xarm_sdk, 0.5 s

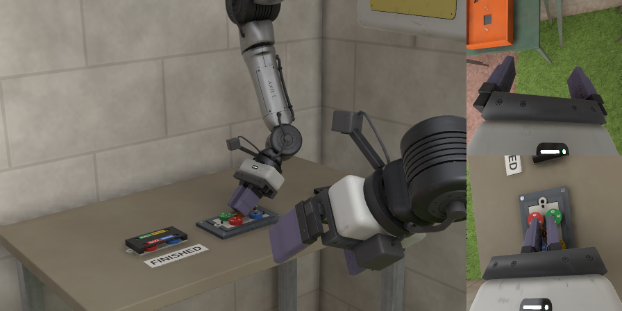R 196 -422 39, 71 19 -68, 25 -97 0, 12. L 395 281 263, 35 -68 -65, -92 -12 -37, 94. Base. Camera 728 868 566, -36 -89 -28, -92 38 -3
right.set_servo_cartesian([195.9, -422.0, 39.3, -179.7, -47.2, 14.5])
right.set_gripper_position(111)
left.set_servo_cartesian([395.0, 281.1, 263.4, -150.0, -41.7, -103.8])
left.set_gripper_position(850)
base.move(0.0, 0.0, 0.0)

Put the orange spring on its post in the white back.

right.set_servo_cartesian([195.9, -422.2, 36.1, -179.7, -47.1, 14.5])
right.set_gripper_position(247)
left.set_servo_cartesian([395.1, 281.1, 263.5, -150.0, -41.7, -103.8])
